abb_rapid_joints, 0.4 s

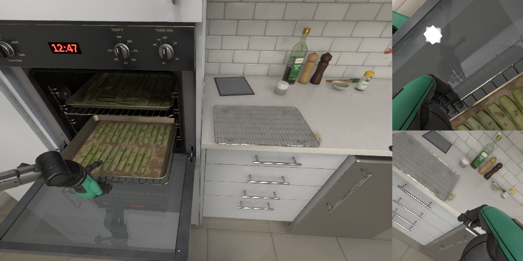R joints 64 114 -67 121 90 -45 12, 371 -462 1101, 0 0 -100, 100 0 0, 96, tips 15 -12 123, 21 104 125, 4 106 125, -13 107 122, -28 104 102. L joints 46 79 -76 113 53 -49 -134, 442 360 891, 85 -1 -53, 53 0 85, 45, tips 11 -3 124, 19 -63 125, 2 -63 126, -13 -68 122, -28 -80 110. Torso joints 362. Camera 98 5 1427, 74 4 -67, 6 -100 0
T_ROB_R: MoveAbsJ [63.6,114.1,-67.3,121.4,90.3,-45.1,12.4], vmax, fine, tool0;
T_ROB_R: g_MoveTo 96.0;
T_ROB_R: Set_thumb [15.0,-12.3,123.0];
T_ROB_R: Set_index [20.9,104.1,124.8];
T_ROB_R: Set_middle [4.0,106.2,125.2];
T_ROB_R: Set_ring [-12.5,107.0,121.5];
T_ROB_R: Set_little [-28.1,104.4,102.2];
T_ROB_L: MoveAbsJ [46.1,79.2,-76.3,112.7,53.0,-48.6,-134.1], vmax, fine, tool0;
T_ROB_L: g_MoveTo 44.7;
T_ROB_L: Set_thumb [11.1,-3.3,124.0];
T_ROB_L: Set_index [19.3,-63.3,124.7];
T_ROB_L: Set_middle [2.1,-62.7,126.0];
T_ROB_L: Set_ring [-12.6,-68.2,121.5];
T_ROB_L: Set_little [-28.0,-80.1,109.6];
Set_torso [361.8];

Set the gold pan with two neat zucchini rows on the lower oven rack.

T_ROB_R: Set_thumb [14.9,-12.0,123.1];
T_ROB_R: Set_index [21.0,105.1,124.4];
T_ROB_R: Set_middle [4.0,106.3,125.1];
T_ROB_R: Set_ring [-12.6,106.7,121.6];
T_ROB_L: MoveAbsJ [43.5,93.8,-76.6,129.2,50.4,-47.1,-128.4], vmax, fine, tool0;
T_ROB_L: g_MoveTo 48.5;
T_ROB_L: Set_thumb [11.0,-2.8,123.4];
T_ROB_L: Set_index [20.5,-66.8,125.5];
T_ROB_L: Set_middle [4.1,-66.9,124.7];
T_ROB_L: Set_ring [-12.5,-68.1,121.6];
T_ROB_L: Set_little [-27.6,-80.7,109.4];
